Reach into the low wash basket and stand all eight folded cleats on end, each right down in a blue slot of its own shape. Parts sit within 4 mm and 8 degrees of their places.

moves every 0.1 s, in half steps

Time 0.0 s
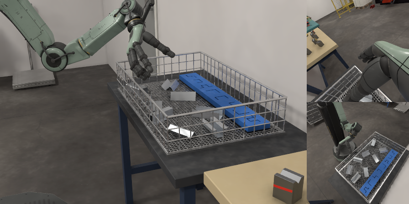C521 R506589572569563463442517420115t519487648i527625649m505626650r484626645e407593619

hold
B502500497
B508500488
B517500477
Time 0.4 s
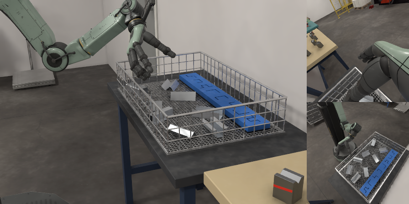C521 R507589569568562462440517422115t519487648i527625649m505626650r484626645e409593618

B525499466
R506504499 B531499457
R502502496 B537498451
B541498445
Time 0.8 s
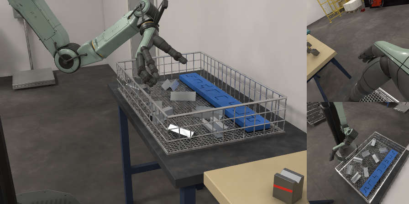C521 R514589549562562452430517431115t519487648i527625649m505626650r484626645e422593613

B543498442
B543498441
B543498441
R499500498 B540498444
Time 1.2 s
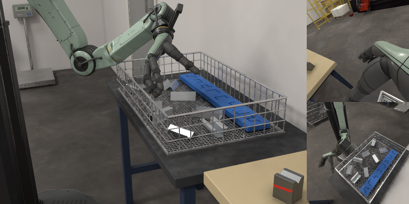C521 R518589522552563442419517444115t519487648i527625649m505626650r484626645e439593602

B537498450
B531498458
B524499468
R499498503 B517499479
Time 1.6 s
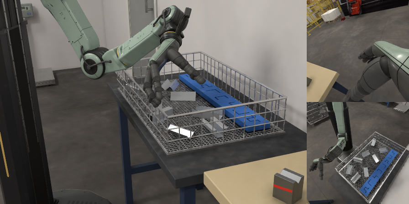C521 R519589504545563436412517455115t519487648i527625649m505626650r484626645e451593591

B509499489
R498498504
hold
hold
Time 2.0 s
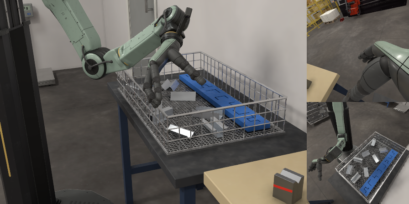C521 R518589503544563436412517456115t519487648i527625649m505626650r484626645e453593590

hold
hold
hold
hold
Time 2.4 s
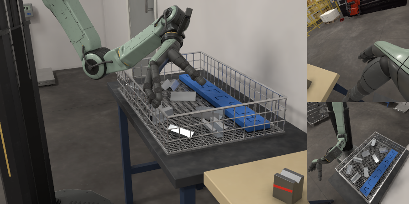C521 R518589503544563436412517456115t519487648i527625649m505626650r484626645e452593590

B500500500
Ri498500500m500490500r500497500
Ri496500500m500464493r500471500
Ri494500499m501438469r501436480
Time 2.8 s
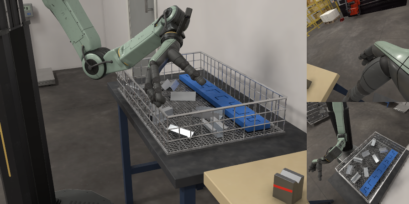C521 R518589503544563436412517456106t519487648i524625649m505599646r484607646e452593590

Ri494500499m502442451r502432450
Rm503467451r503456442
Rr502486460
hold
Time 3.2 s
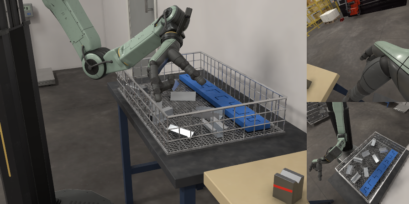C521 R518589503544563436412517456083t520487648i519625648m507553592r487548586e452593590

Rm501499496r500500493
Rr500501495
R500502504500498500500t500502501i500492502m500500499
R503506517499494503500t500505501i500488502r500500499
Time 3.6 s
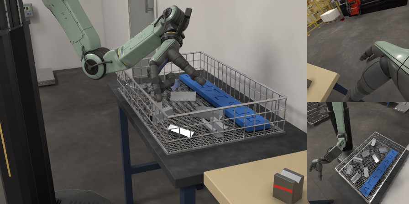C521 R518590504545563436412516455079t520488648i519620649m508552590r487549580e452593590

R504512535500486507500t500508501i500486501
R504518555499476514500t500510501i500488500
R504524571497468518500t500510500i500490500
R506526582496464521500i500490500
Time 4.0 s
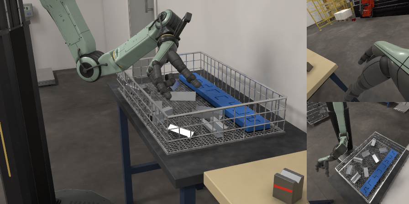C521 R520594517549567445422506438059t520501651i519604650m508552590r487548580e446598597

R505528585495464524500t500504498i500490500
R504528586494464526500t500503498i500489500
R504528586494464529500t500506500i500489500
R504526586492464530500t500509500i500495500
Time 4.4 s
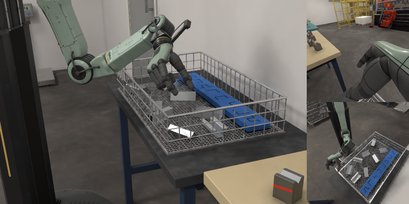C521 R521601537547576455443488419046t520506649i520591650m508552590r487548580e435602606

R504526586492466530500t500511500i500495500
R504526586492466530500t500511500
R503526584493466532500t500511500
R503526584493468532500t500501500i500499500
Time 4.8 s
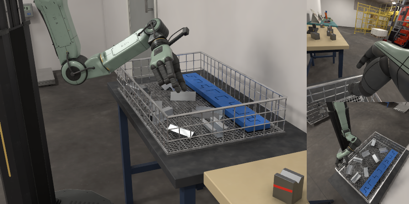C521 R521607557538584461471471409032t520519649i520588650m508552590r487548580e427604611

R502526587494468534500t500509499i501489498m500500498r500500498
R502526587495468535500t500501500i500499500m501500500r500500499
R499526586497470534500t500504500m500500501
R499526586498470533500t500504500i500499500m500500501
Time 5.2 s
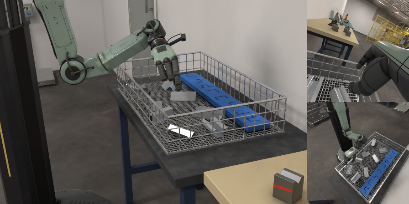C521 R521613576524591465502463407028t520523648i520586650m508552590r487548579e424605614

R497526587500468535500t500503500i500502500r500500501
R498526589501468534500
R496526588504468535500i499503500
R496524588507468535500i499501500
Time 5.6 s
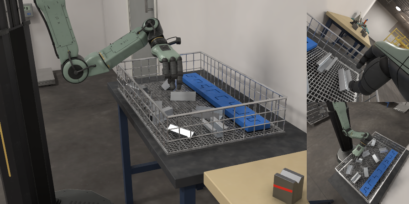C521 R520618594509594468530467410025t520525648i520587650m508552590r487548580e424605617

R493524587510470533500
R492522586513470534500
R490522582515470533500
R489522573517474529500
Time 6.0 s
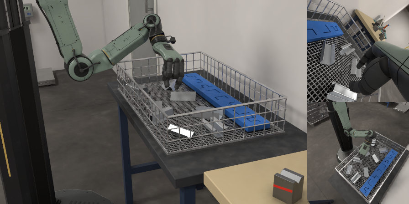C521 R517624615489597477559487420026t520525648i520587650m508552590r487548580e427604620

R490520559517478525500
R493522536512486516500
R496524516508494509500
R499516505
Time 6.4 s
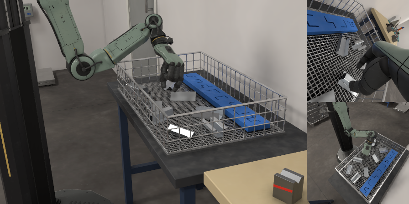C521 R515629623481596482567500426026t520525648i520587650m508552590r487548580e429604621

hold
hold
R499500498
R498510492500498500500
R496522481
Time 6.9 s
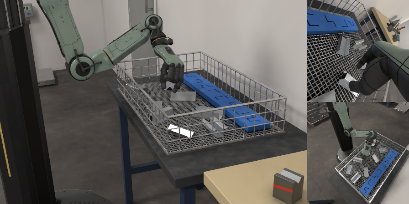C521 R515630622481597482567500426026t520525648i520587650m508552590r487548580e428604621

R496532472
R496540470502498499500
R498538480
R499530494
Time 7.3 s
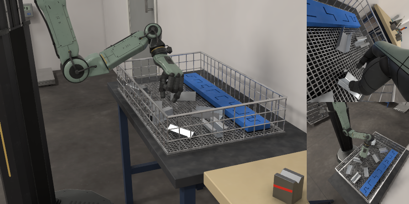C521 R514638616481597483568501427026t520525648i520587650m508552590r487548580e423605618

R499516498
hold
hold
hold
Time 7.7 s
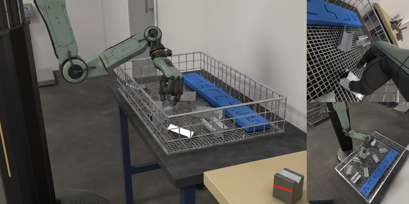C521 R514640616481597483568500427026t520525648i520587650m508552590r487548580e422605618

R499508498
R499520498497500499500
R498530497
R495532496
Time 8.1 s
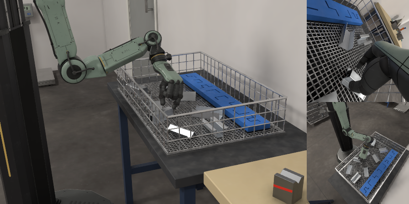C521 R514644616481596482568499427026t520525648i520587650m508552590r487548580e421605617

R495530496
R498524497
R499516498
R499510498
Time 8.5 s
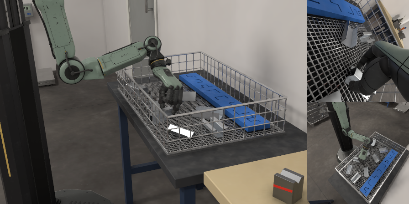C521 R513650615481597482568499427026t520525648i520587650m508552590r487548580e420605617

hold
R500502500
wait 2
Rt500501500i500499500
Rt499504500i500496500
